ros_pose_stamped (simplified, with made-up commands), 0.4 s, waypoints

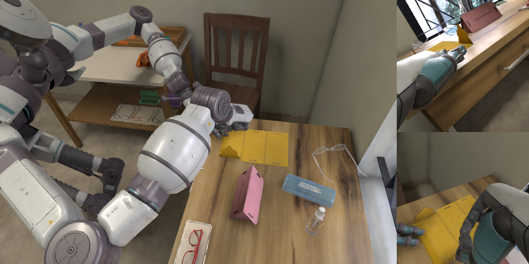R 771 -33 895, -18 19 -96, 90 42 -9, 0, tips 24 48 133, 28 65 135, 9 55 85. L 636 130 708, 10 -31 -95, -79 55 -26, 35, tips 73 -128 91, 37 -177 119, 6 -191 125. Base. Camera 766 -667 1548, -12 69 -71, 99 8 -10
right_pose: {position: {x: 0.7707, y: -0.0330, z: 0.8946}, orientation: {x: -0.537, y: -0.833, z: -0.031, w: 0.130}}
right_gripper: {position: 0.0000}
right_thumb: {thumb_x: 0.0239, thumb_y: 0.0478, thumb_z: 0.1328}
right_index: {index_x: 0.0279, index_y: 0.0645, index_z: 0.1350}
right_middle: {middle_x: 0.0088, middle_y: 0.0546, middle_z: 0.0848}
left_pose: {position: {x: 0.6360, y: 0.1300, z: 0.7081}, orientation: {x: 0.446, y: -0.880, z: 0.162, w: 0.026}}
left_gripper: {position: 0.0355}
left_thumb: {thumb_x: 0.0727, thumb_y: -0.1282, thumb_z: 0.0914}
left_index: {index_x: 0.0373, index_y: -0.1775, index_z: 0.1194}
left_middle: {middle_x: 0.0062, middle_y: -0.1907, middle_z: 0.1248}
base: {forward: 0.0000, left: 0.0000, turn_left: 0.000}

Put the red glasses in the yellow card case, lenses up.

right_pose: {position: {x: 0.7720, y: -0.0329, z: 0.8934}, orientation: {x: -0.537, y: -0.833, z: -0.030, w: 0.131}}
right_gripper: {position: 0.0751}
right_thumb: {thumb_x: 0.0226, thumb_y: 0.0004, thumb_z: 0.1540}
right_index: {index_x: 0.0261, index_y: 0.1209, index_z: 0.1550}
right_middle: {middle_x: 0.0058, middle_y: 0.0999, middle_z: 0.1484}
left_pose: {position: {x: 0.6340, y: 0.1311, z: 0.6976}, orientation: {x: 0.456, y: -0.878, z: 0.136, w: 0.046}}
left_gripper: {position: 0.0206}
left_thumb: {thumb_x: 0.0723, thumb_y: -0.1285, thumb_z: 0.0913}
left_index: {index_x: 0.0373, index_y: -0.1767, index_z: 0.1194}
left_middle: {middle_x: 0.0012, middle_y: -0.1729, middle_z: 0.1420}
